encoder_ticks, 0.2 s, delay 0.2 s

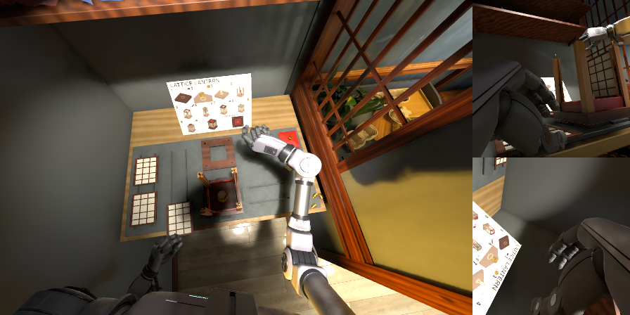R joints 8 -3 100 -110 63 36, 540 -21 353, 91 36 -22, -34 93 11, 50, tips 15 14 124, 23 79 125, 5 79 125, -11 40 66, -27 38 60. L joints -43 10 57 -17 85 39, 95 252 52, 66 -61 -44, -63 -12 -77, 28, tips 15 -25 124, 22 -69 125, 5 -69 125, -11 -40 66, -27 -38 60. Torso joints 642. Base. Camera 215 7 879, 36 5 -93, 13 -99 0
2136,2014,3183,796,2763,2458,50,15,14,124,23,79,125,5,79,125,-11,40,66,-27,38,60,1564,2158,2699,1855,3014,2490,28,15,-25,124,22,-69,125,5,-69,125,-11,-40,66,-27,-38,60,642,0,0,2048

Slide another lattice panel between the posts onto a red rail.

2136,2013,3183,796,2763,2457,50,15,14,124,24,79,125,5,79,125,-12,40,65,-27,38,59,1619,2066,2561,1960,3150,2123,28,15,-25,124,22,-68,125,5,-68,125,-12,-40,65,-27,-38,60,642,0,0,2048
